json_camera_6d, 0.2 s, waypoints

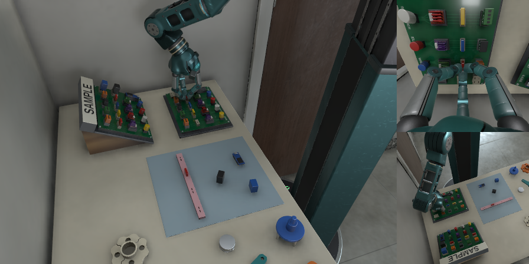R -43 -123 991, 1 77 63, -98 -13 17, 0, tips 0 -9 151, 8 4 151, -5 3 150. Base. Camera 1370, 0 -74 -67
{"arm": {"position": [-0.043, -0.123, 0.991], "rotation": [-0.211, 0.621, -0.755, -0.977, -0.127, 0.169], "gripper": 0.000, "thumb": [0.000, -0.009, 0.151], "index": [0.008, 0.004, 0.151], "middle": [-0.005, 0.003, 0.150]}, "base": [0.000, 0.000, 0.000]}

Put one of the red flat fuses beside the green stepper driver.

{"arm": {"position": [-0.043, -0.123, 0.991], "rotation": [-0.211, 0.623, -0.753, -0.977, -0.128, 0.168], "gripper": 0.020, "thumb": [0.000, 0.012, 0.138], "index": [-0.018, -0.011, 0.130], "middle": [0.019, -0.011, 0.130]}, "base": [0.000, 0.000, 0.000]}
